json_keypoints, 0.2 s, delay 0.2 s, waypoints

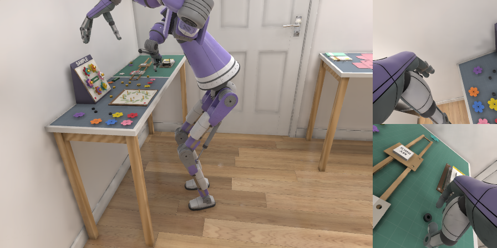R 206 -455 816, -2 -4 -100, -30 -95 5, 20, tips 17 22 106, 17 69 108, 6 44 74, -10 41 66. L 399 325 1180, 0 0 -100, -100 0 0, 96, tips 15 12 123, 21 -106 124, 4 -106 125, -13 -107 122. Base. Camera 214 1371 1346, -9 -87 -48, -99 13 -5
{"right": {"points": [207.8, -449.8, 936.3, 211.9, -435.9, 815.5, 200.1, -473.9, 817.3], "thumb": [16.7, 21.6, 106.1], "index": [16.9, 69.4, 107.7], "middle": [6.3, 43.6, 74.1], "ring": [-9.9, 40.7, 65.7]}, "left": {"points": [398.7, 325.3, 1299.7, 340.6, 325.3, 1179.7, 456.6, 325.2, 1179.6], "thumb": [15.0, 12.0, 123.1], "index": [21.1, -105.7, 124.2], "middle": [4.0, -106.2, 125.3], "ring": [-12.5, -106.9, 121.5]}, "base": [0.0, 0.0, 0.000]}

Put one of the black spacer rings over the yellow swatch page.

{"right": {"points": [210.3, -450.5, 932.3, 214.0, -437.7, 811.6, 202.9, -473.4, 813.2], "thumb": [16.9, 22.7, 105.9], "index": [16.9, 66.6, 107.7], "middle": [6.3, 43.6, 74.2], "ring": [-9.9, 40.7, 65.8]}, "left": {"points": [398.0, 324.8, 1298.9, 340.0, 324.8, 1179.0, 456.0, 324.8, 1178.9]}, "base": [0.0, -0.1, 0.000]}
